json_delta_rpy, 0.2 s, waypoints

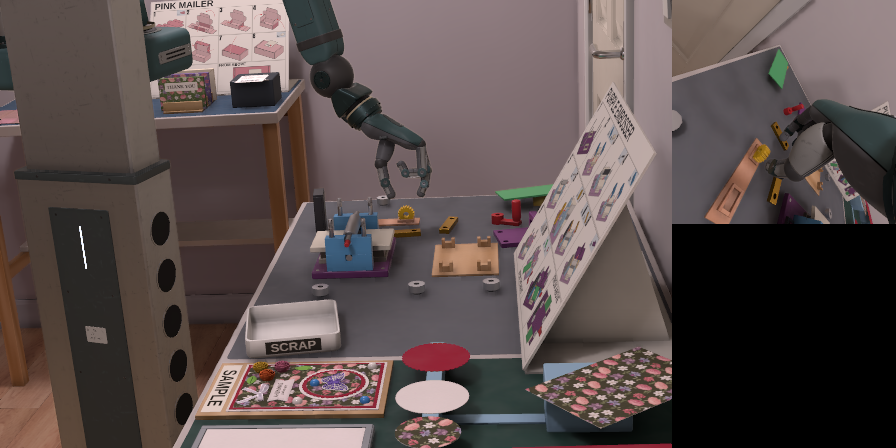R 13 -572 57, -28 -12 -95, 28 -96 4, 22, tips 15 21 124, 15 72 125, 6 43 74. Base. Camera -1729 -1255 591, 86 41 -30, 40 -91 -8

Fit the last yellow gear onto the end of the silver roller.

{"arm": {"position": {"x": 0.2, "y": 0.7, "z": -9.1}, "rotation": {"roll": -0.3, "pitch": 0.7, "yaw": 0.5}, "thumb": {"thumb_x": 0.1, "thumb_y": -0.2, "thumb_z": 0.0}, "index": {"index_x": -0.5, "index_y": -0.2, "index_z": -0.1}, "middle": {"middle_x": -0.4, "middle_y": 0.2, "middle_z": 0.0}}}
